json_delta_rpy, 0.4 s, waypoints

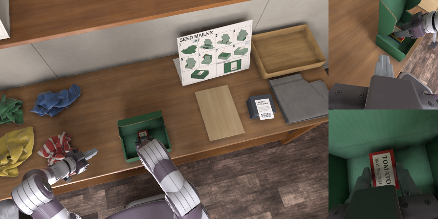R 472 -74 57, 60 2 -80, 2 -100 -1, 53. L 426 159 199, 40 -67 -62, -86 -51 1, 0. Base. Camera 95 -93 1390, 36 -9 -93, -24 -97 0

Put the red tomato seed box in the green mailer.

{"right": {"position": {"x": -0.1, "y": 0.1, "z": -0.1}, "rotation": {"roll": -0.6, "pitch": 0.0, "yaw": 0.2}, "grip": 0.77}, "left": {"position": {"x": 0.4, "y": 0.3, "z": -0.2}, "rotation": {"roll": -0.1, "pitch": 0.0, "yaw": -0.2}}, "base": {"forward": 0.2, "left": -0.3, "turn_left": 0.0}}
